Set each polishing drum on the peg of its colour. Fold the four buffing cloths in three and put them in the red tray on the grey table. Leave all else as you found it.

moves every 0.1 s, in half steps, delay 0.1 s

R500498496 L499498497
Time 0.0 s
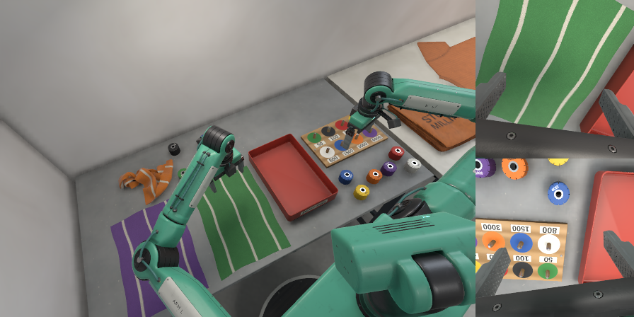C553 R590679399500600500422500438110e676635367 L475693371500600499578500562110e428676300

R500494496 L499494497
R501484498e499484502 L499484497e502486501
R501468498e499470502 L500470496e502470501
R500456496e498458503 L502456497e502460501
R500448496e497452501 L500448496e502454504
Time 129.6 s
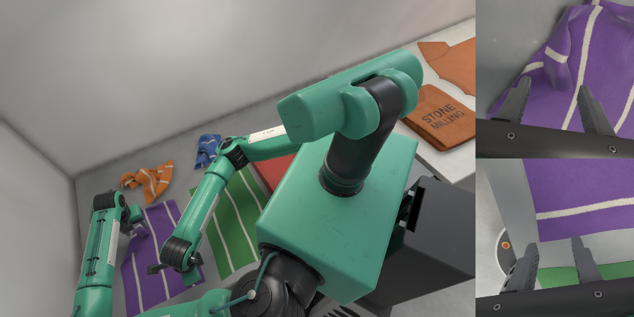C553 R445724303500600500459500591038e482675387 L387725341500600500591500541055e409660252

L519544495
L516540496
L507522500
L503514502
L502508501
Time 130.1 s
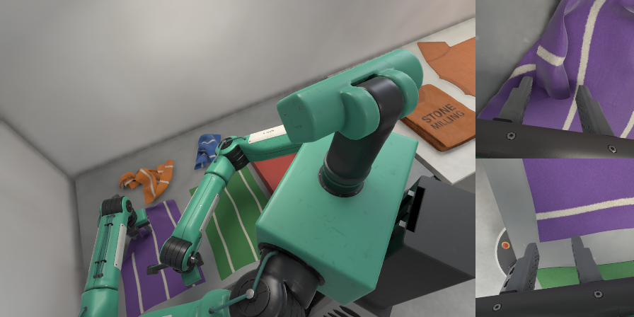C553 R445724303500600500459500591038e482675387 L389733341500600499591500542052e410664251

L502502501
hold
hold
L503498499502500501490
hold
L502498501500500500500
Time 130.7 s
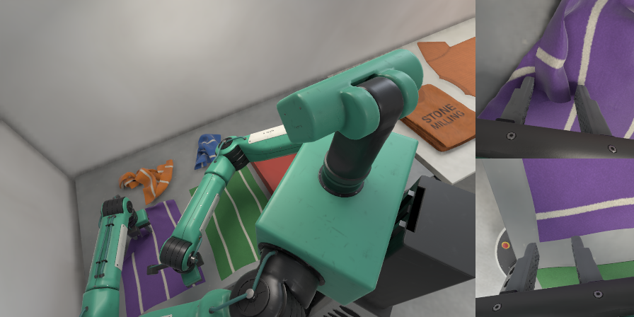C553 R445724303500600500459500591038e482675387 L389734341500600500591500541042e410665251

L503496502e497494510
hold
hold
hold
L503498499500500500490
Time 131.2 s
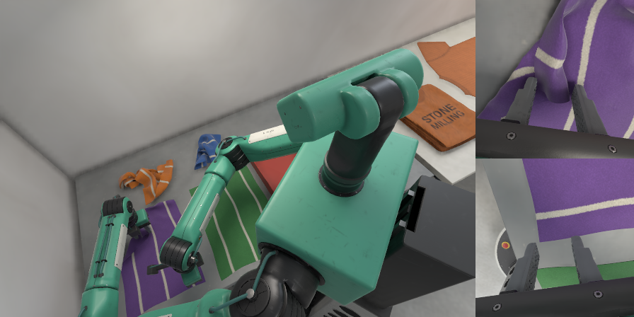C553 R445724303500600500459500591038e482675387 L389734341500600500591500541042e410664251

hold
hold
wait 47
L503498499500500500490
hold
hold
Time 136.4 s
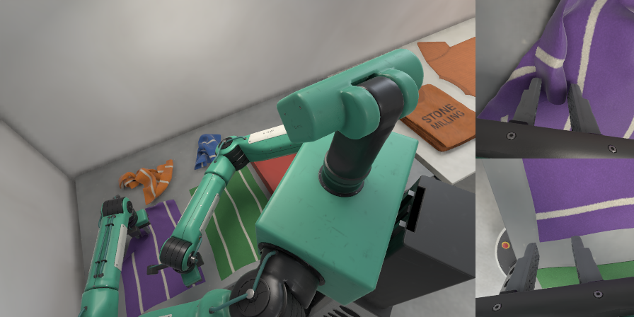C553 R445724303500600500459500591038e482675387 L389734341501600500591500541028e410664251

L502498501499500502497
hold
L502498501500500500500
L503498499500500500491
hold
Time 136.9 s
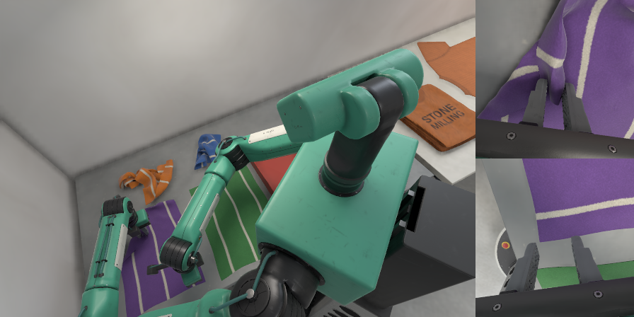C553 R445724303500600500459500591038e482675387 L389734341500600500591500541019e410664252

hold
L502496501500500500494
L502496501500500500494
hold
hold
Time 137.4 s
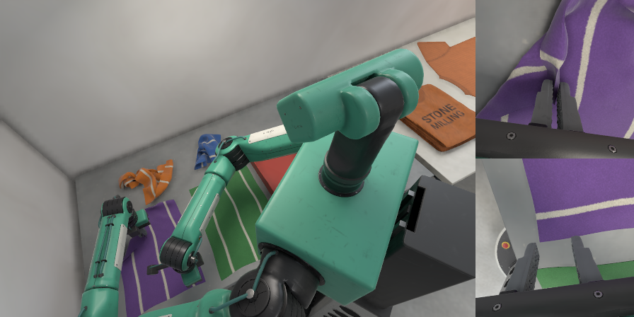C553 R445724303500600500459500591038e482675387 L389734341500600500591500541007e410664251

L499492502500508500500
L495484504500516500500
L490476505500526500500
L487472506500532500500
L485472505500534500500
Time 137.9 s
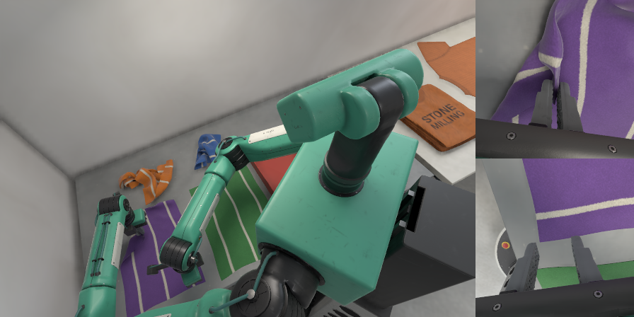C553 R445724303500600500459500591038e482675387 L387731341501600500596499528007e409662252

L485474505499534502500
L484478507501534503500
L482482506500534500500
L481486505500534500500
L480488506500534500500
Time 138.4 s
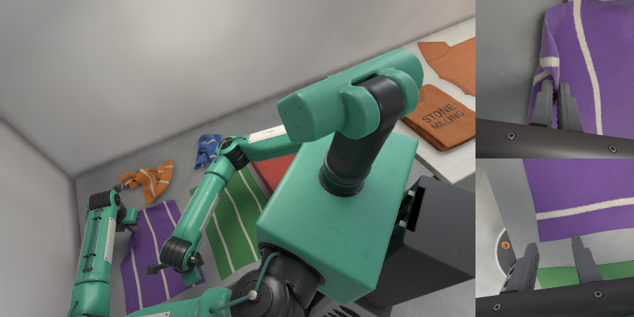C553 R445724303500600500459500591038e482675387 L382725343501600500600499496007e408659254

L478492505499534502500
L478494505499534502500
L478496505502534501500e495490516
L478498505502534501500
L478498505499534502500
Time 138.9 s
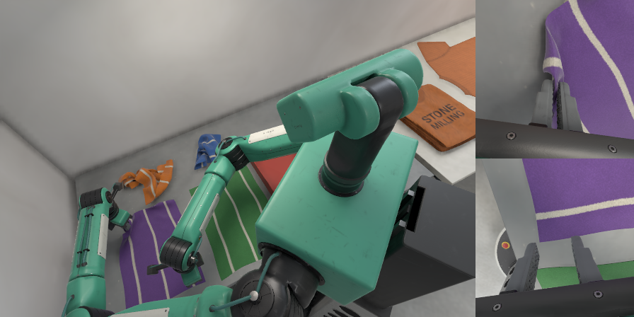C553 R445724303500600500459500591038e482675387 L375724344500600500593500464006e407656257

L478500505500534500500
L477500507500534500500
L477502507500534500500
L478504505499534502500
L478504505501534503500
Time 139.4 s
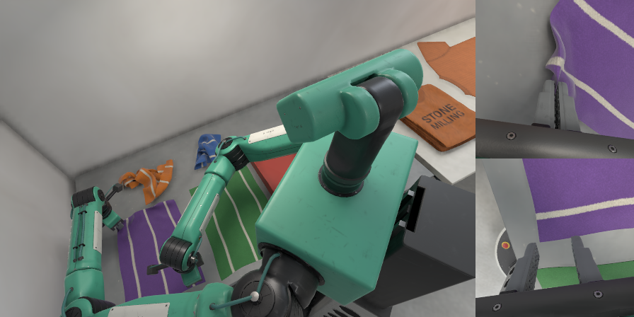C553 R445724303500600500459500591038e482675387 L368725346501600500577499436003e406655262

L475506506502534501500
L477510507500534500500
L477516507499534502500
L477518507499534502500
L482514506500528500500
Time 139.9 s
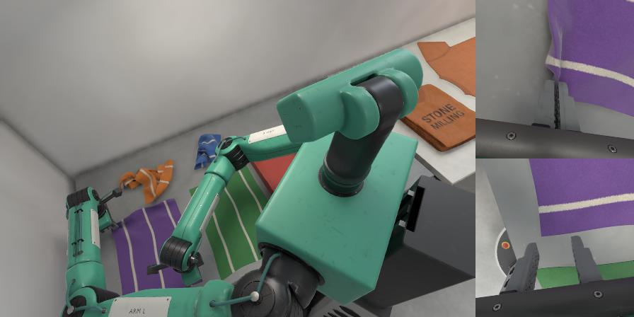C553 R445724303500600500459500591038e482675387 L361729347500600500552500415003e406656267

L489508503500518500500
hold
L502498501501502503500
hold
hold
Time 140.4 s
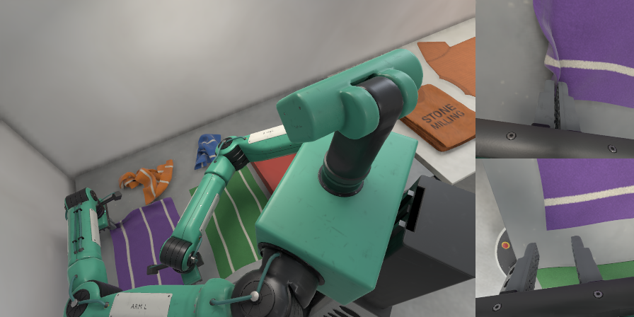C553 R445724303500600500459500591038e482675387 L358731348500600500542500409003e407657270

hold
L500506504
L498514508
L498516511
L498514508500500500500
L498516508
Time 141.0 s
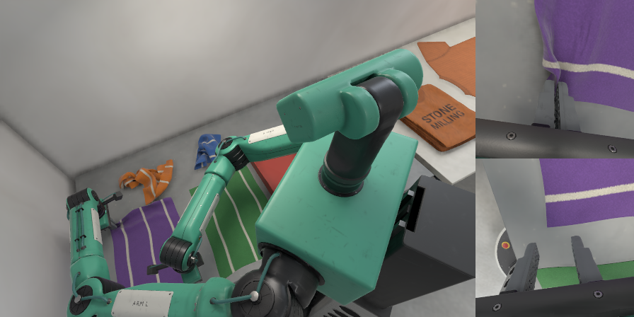C553 R445724303500600500459500591038e482675387 L358734349500600500542500409003e407658273

L498514508500500500509e503504530
L501508503
L504502498500500500512
L507500492
L507500492500500500512
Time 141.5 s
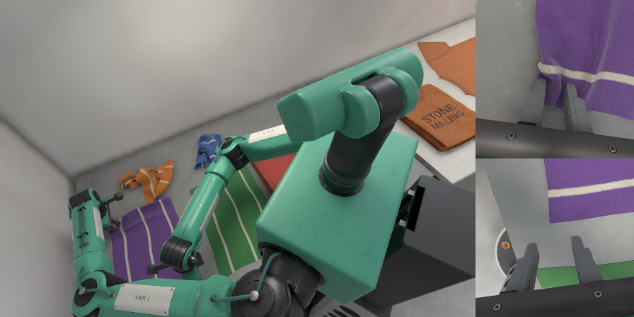C553 R445724303500600500459500591038e482675387 L357737350500600500542500409023e408659275

L507500492
L507500492500500500511
L506500490
L505500491
L506500494
